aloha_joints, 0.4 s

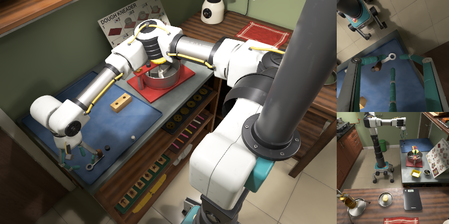R joints 86 3 -101 95 84 -79 63, 491 164 913, 0 1 -100, 87 50 1, 46, tips 0 -30 200, 26 15 199, -25 15 200. Torso joints 421. Base. Camera -32 251 1677, 42 -47 -78, -78 -63 -5
[1.504, 0.053, -1.763, 1.662, 1.468, -1.377, 1.106, 0.27, 0.000, -0.030, 0.200, 0.026, 0.015, 0.199, -0.025, 0.015, 0.200, 0.421, 0.000, 0.000, 0.000]

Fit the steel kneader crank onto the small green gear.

[1.483, 0.053, -1.780, 1.652, 1.446, -1.361, 1.102, 0.27, 0.000, -0.030, 0.200, 0.026, 0.015, 0.199, -0.026, 0.015, 0.199, 0.421, 0.000, 0.000, 0.000]
